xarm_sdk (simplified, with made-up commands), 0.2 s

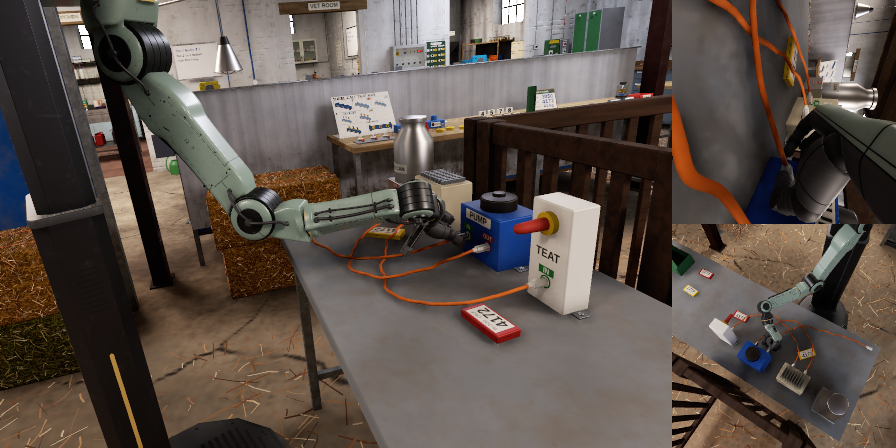R 658 -334 44, 72 -25 -65, 32 95 0, 13, tips 20 33 128, 24 76 131, 8 54 77, -14 51 69. Base. Camera -131 -1015 482, 51 79 -34, 82 -57 -9
arm.set_servo_cartesian([658.3, -333.5, 43.7, -179.7, 49.7, 161.6])
arm.set_gripper_position(94)
arm.move_thumb(19.9, 33.2, 128.0)
arm.move_index(23.9, 76.3, 131.3)
arm.move_middle(8.4, 53.8, 77.4)
arm.move_ring(-13.8, 51.1, 69.0)
base.move(0.0, 0.0, 0.0)

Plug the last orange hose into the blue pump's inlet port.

arm.set_servo_cartesian([658.9, -334.0, 43.1, -179.8, 49.7, 161.6])
arm.set_gripper_position(68)
arm.move_thumb(21.7, 35.5, 128.0)
arm.move_index(24.1, 76.4, 130.5)
arm.move_middle(8.4, 51.8, 86.4)
arm.move_ring(-13.8, 48.1, 77.0)
base.move(0.1, 0.0, 0.0)
